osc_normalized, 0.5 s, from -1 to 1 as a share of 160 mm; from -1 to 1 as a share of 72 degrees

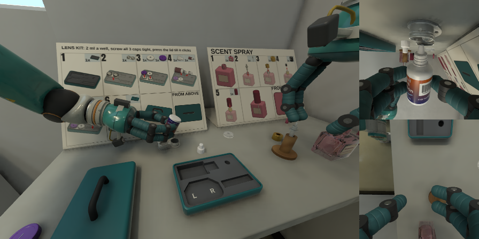R 313 -289 131, -1 0 -100, 100 6 -1, 32, tips 0 -25 145, 12 24 147, -12 24 147. L 464 -63 66, -13 -95 -27, 99 -14 0, 26, tips 0 22 145, 12 -21 146, -12 -21 146. Base. Head -14 26. Camera 194 -23 216, 87 -22 -44, -25 -97 0

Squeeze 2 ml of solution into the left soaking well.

[0.000, 0.000, 0.000, 0.000, 0.000, 0.000, 0.49, 0.000, 0.000, 0.000, 0.000, 0.000, 0.000, 0.000, 0.000, 0.000, 0.000, 0.000, 0.000, 0.000, 0.000, 0.000, 0.82, 0.000, 0.000, 0.000, 0.000, 0.000, 0.000, 0.000, 0.000, 0.000, 0.000, 0.000, 0.000, 0.000, 0.000]
